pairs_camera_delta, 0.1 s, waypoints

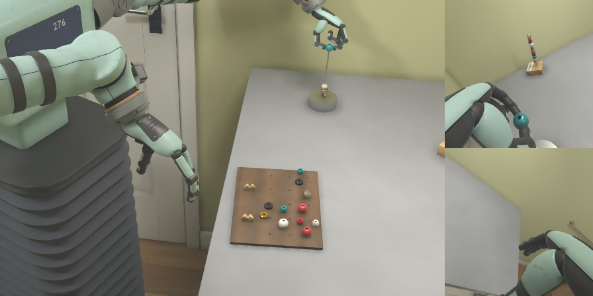R -84 49 885, -1 80 60, 84 33 -44, 81, tips 13 -10 103, 18 89 104, 3 90 105. L 281 -256 1532, -7 97 21, -98 -10 14, 9, tips 15 -24 91, 15 -52 92, 6 -38 53. Base. Camera 875, 0 -80 -60

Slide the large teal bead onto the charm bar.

R: position x=+0 y=+0 z=+0 rotation rx=+0.0 ry=+0.0 rz=-0.1 | L: position x=+0 y=+12 z=+9 rotation rx=-0.1 ry=+0.4 rz=+0.7 grip=-9 thumb thumb_x=+0 thumb_y=-5 thumb_z=-2 index index_x=+1 index_y=+4 index_z=-2 middle middle_x=+0 middle_y=+0 middle_z=+1 | base forward=+0 left=-1 turn_left=-0.1
